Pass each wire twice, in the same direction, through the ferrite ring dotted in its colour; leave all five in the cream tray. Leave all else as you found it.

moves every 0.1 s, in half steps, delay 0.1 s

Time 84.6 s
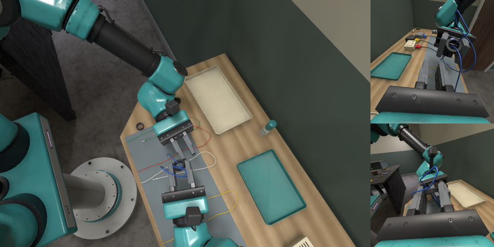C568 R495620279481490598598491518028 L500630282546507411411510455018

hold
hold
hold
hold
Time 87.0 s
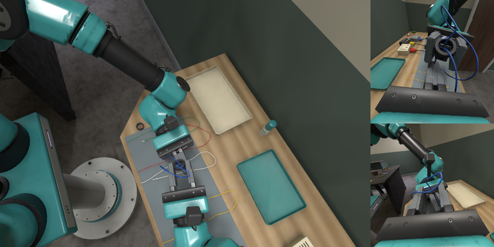C568 R495619279481490598598491518028 L500632274543503410410511457000

R502488500 L498508502
R502490500 L498508504
R500490500 L496508504
R500488500 L496508504
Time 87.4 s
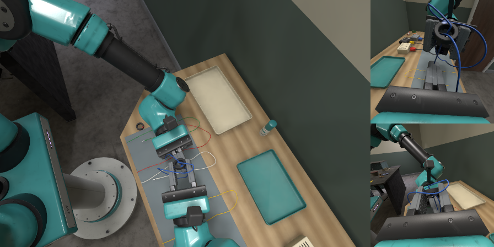C568 R495617279481490598598491518028 L499634275543503410410511457000

R500488500 L496508504
R500490500 L496508502
R500490502 L496508502
R502490502 L496508504
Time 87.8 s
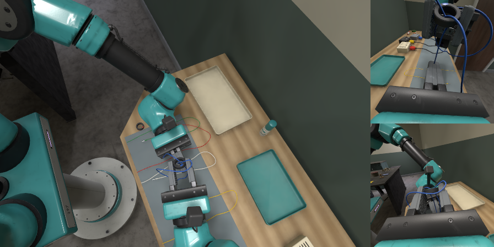C568 R495615279481490598598491518028 L498636275543503410410511457000

R502490500 L496508504
R500490500 L496508504
R500490500 L496508504
R500490500 L498510504
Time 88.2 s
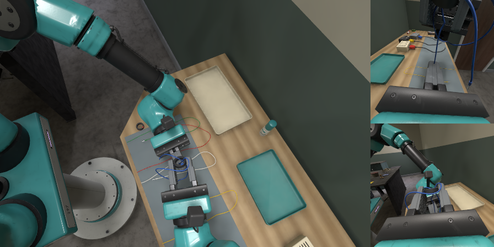C568 R495612279481490598598491518028 L497637276543503410410511457000

R500488500 L498510504
R500488502 L496508504
R502488502 L496508502
R502490500 L496508502
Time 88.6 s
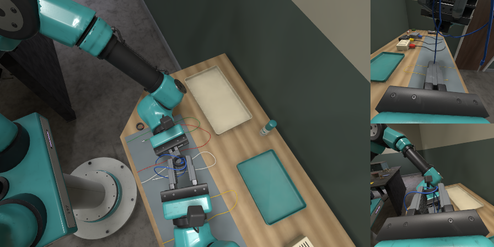C568 R495610279481490598598491518028 L497639277543503410410511457000

R500490500 L496508504
R500490500 L496508504
R502492500 L498508502
hold
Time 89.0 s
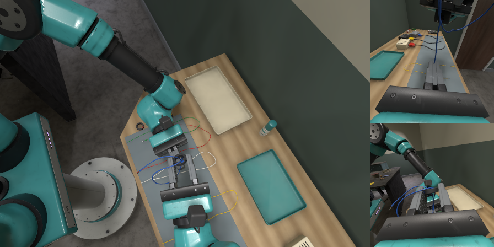C568 R496608279481490598598491518028 L496641278543503410410511457000

hold
hold
hold
hold
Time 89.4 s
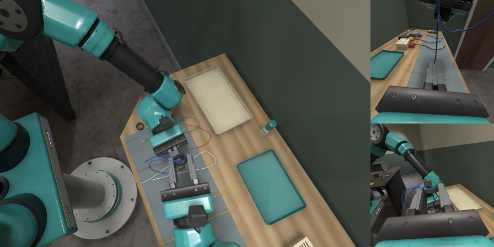C568 R496607279481490598598491518028 L496641278543503410410511457000

hold
hold
hold
hold
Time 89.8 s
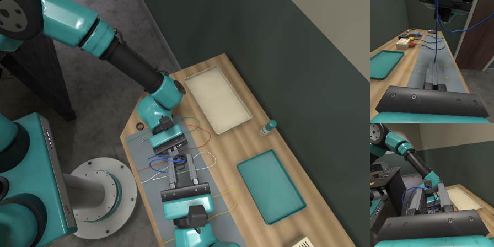C568 R496608279481490598598491518028 L496641278543503410410511457000

hold
hold
hold
hold
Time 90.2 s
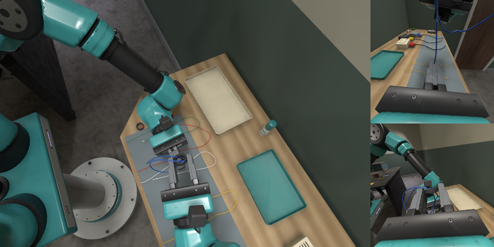C568 R496608279481490598598491518028 L496641278543503410410511457000

hold
L498500500500500500516
hold
hold
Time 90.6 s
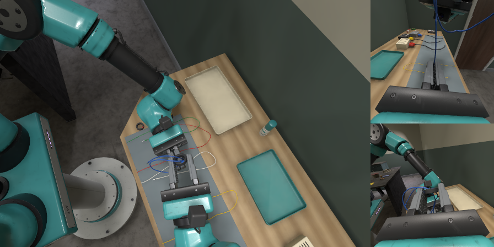C568 R496608279481490598598491518028 L496641278543503410410511457007

hold
L498500504500500500514
L478500534502498502500
L454500566504494504531
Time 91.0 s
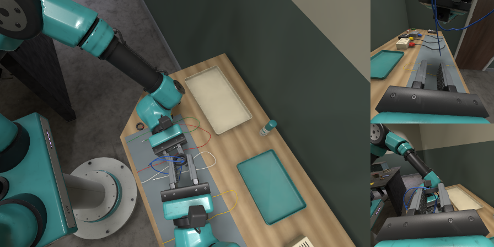C568 R496608279481490598598491518028 L495641279543504410410511457029

L452504578506484510500
R502502504498498500500 L464510568508476516500
R518514530484492500500 L472510560510472518500
R540528560466486502500 L478512554512470518500
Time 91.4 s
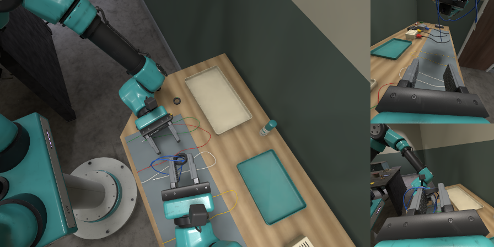C568 R496608280480492598598492520028 L486642295555512417417506445056

R552534578456488504500 L482512552512470518500
R556536582452494504500 L482512550510470520500
R558536582454500502500 L480512550510470520500
R560536584456504498500 L478512552512470518500
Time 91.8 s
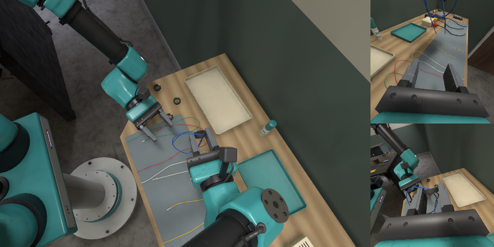C568 R508616297472523593596502529028 L482645306570528434431500428056

R560534582458510496500 L480512550512472518500
R562536582460514496500 L480512552510470520500
R562536582464518494500 L478512552510470520500
R564536584466522492500 L478510552510470518500
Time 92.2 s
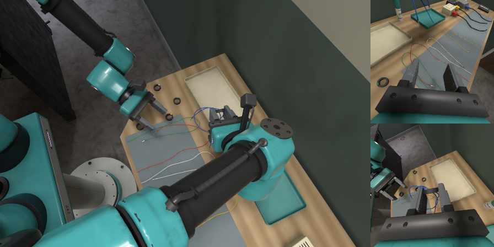C568 R522624315478551583598508520028 L477648318577543454450498414056

R564534582470526492500 L478510550512472518500
R562536580474526490500 L478512550512472518500
R546548566476524490500 L486508532506482512500
R528564552476520494500
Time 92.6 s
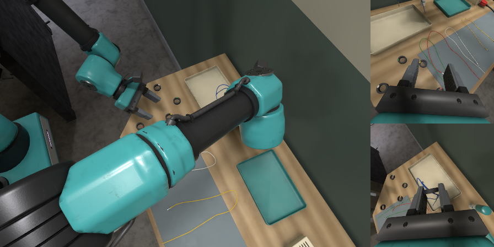C568 R535632332496569572600504502028 L472650328578556474469500405056

R512572536478514496500
R496572522480510498500
R486568522480506500500
R482564530482504500500
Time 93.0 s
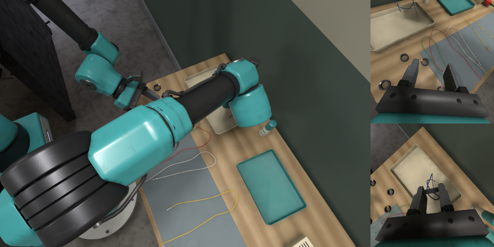C568 R537647340504580560600502491028 L472650329578557475470500405056

R476560540484504500500
R472554546486504500500
R474552548488504500500
R474552548490504500500
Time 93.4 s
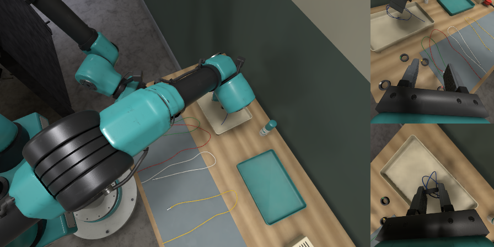C568 R531660349505586550599501489028 L472650329578557475469500405056

R480544536494502500500
R488536522498500500512
R496522510
hold
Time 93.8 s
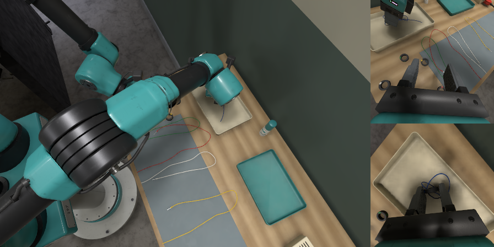C568 R528669356506588547599500487036 L472650329578557475469500405056

hold
hold
hold
hold
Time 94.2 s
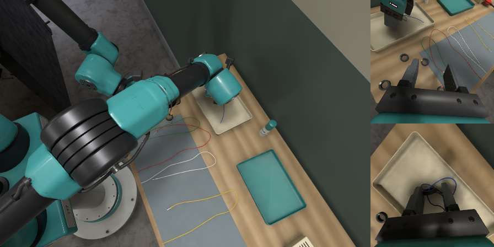C568 R528669356506588547599500487040 L472650329578557475469500405056

hold
R498468486
R496440468
R492436452508502500500
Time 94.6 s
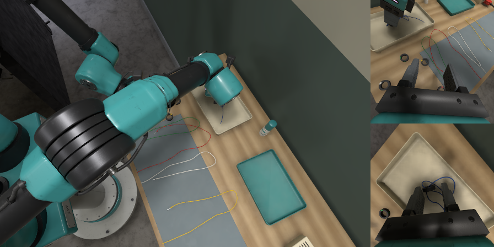C568 R528664354506588547599500487040 L472650329578557475469500405056

R488452438518504502510
R488470422528510502500
R486486410532516498500
R488494404528522494500
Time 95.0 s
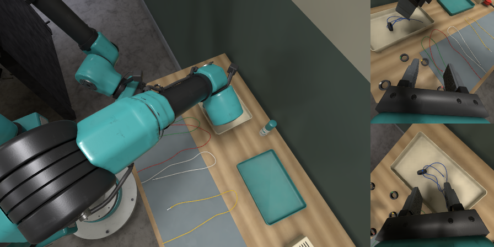C568 R525655339509580560598503482050 L472650329578557475469500405056

R488496404522528492500
R488498404514530490500
R490498406506532488500
R490498412500534490500
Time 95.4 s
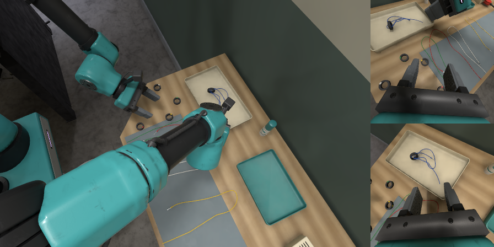C568 R522654318528569567592499462050 L472650329578557475469500405056

R490500422494532494500
R492502432490530496500
R492502436490530498500
R492502446490522498500
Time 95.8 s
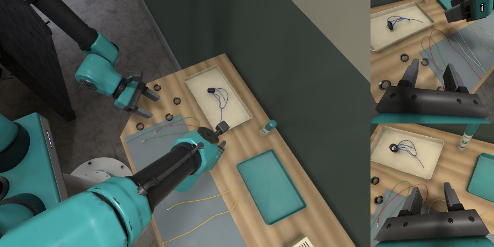C568 R520654301547570554580492440050 L472650329578557475469500405056

R492502456490514500500
R494502460490512502500
R494502460488512504500
R494502460488510504500
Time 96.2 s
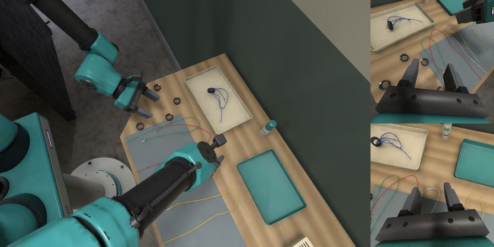C568 R519654291553573543572487432050 L472650329578557475469500405056

R492502452488512506500
R488502436484520510500
R488502422480524514500
R484504418478524518500 L508500498500506500500
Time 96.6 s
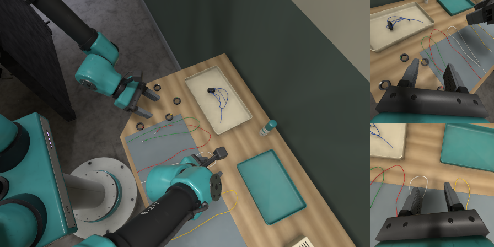C568 R517654278553580527564483425050 L472650329578557475469500405056

R482502414480524524500 L524502494500516498500
R480502414482524530500 L534504494500524498500
R480502418488522534500 L534506496500526500500
R480502420492520536500 L534506498502526502500
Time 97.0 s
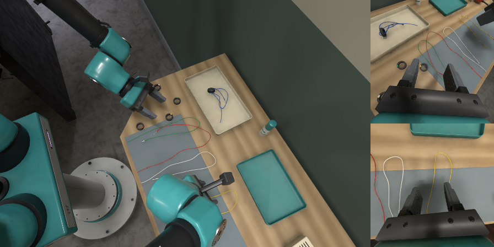C568 R512655260539592506553483417050 L478651328575556464457500410056

R480502418498518540500 L536508496502526502500
R478500416504518544500 L540506496500528500500
R482500438506514534500 L530504498500522500500
R492500474504506516500 L512502500
